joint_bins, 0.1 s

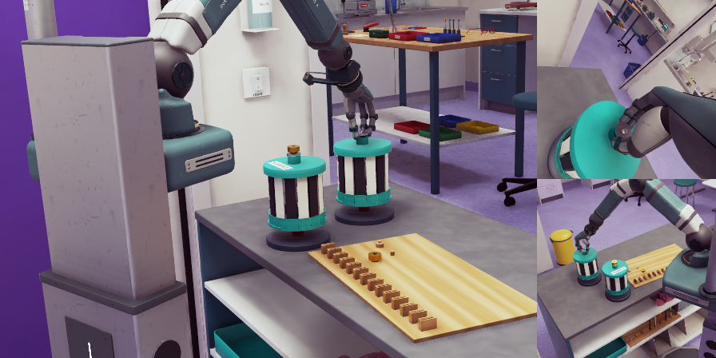R joints -2 46 92 5 -3, 708 35 216, 0 -3 -100, 100 7 0, 26, tips 15 26 124, 21 67 125, 4 67 125. Torso joints 767. Base. Camera -900 -1119 628, 71 65 -25, 66 -75 -6

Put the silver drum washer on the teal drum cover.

128 129 128 127 128 29 128 128 128 128 128 128 128 128 128 128 128 128 128
